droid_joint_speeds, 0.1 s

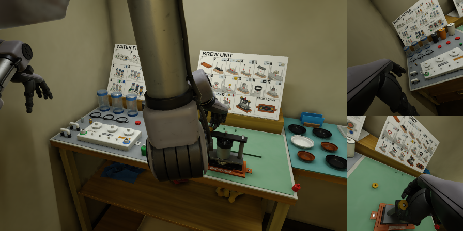R joints -8 9 99 -18 -65 49, 418 -388 155, -1 0 -100, 75 -66 -1, 28, tips 15 26 124, 23 70 125, 5 68 124, -12 43 56, -28 40 51. L joints -5 -12 117 -9 -74 -5, 436 224 236, 0 0 -100, -100 0 0, 96, tips 15 12 123, 26 -105 124, 5 -106 125, -16 -106 122, -40 -102 103. Torso joints 720. Base. Camera -274 -277 569, 88 2 -47, 3 -100 1

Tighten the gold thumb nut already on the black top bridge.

[-0.22, 0.67, 0.23, 1.75, 0.54, -2.01, 0.71, 0.000, 0.000, 0.000, 0.000, 0.000, 0.000, 0.000, 0.000, 0.000, 0.000, 0.000, 0.000, 0.000, 0.000, 0.000, 0.00, 0.00, 0.00, 0.00, 0.00, 0.00, 0.00, 0.000, 0.000, 0.000, 0.000, 0.000, 0.000, 0.000, 0.000, 0.000, 0.000, 0.000, 0.000, 0.000, 0.000, 0.000, 0.000, 0.000, 0.000, 0.00]
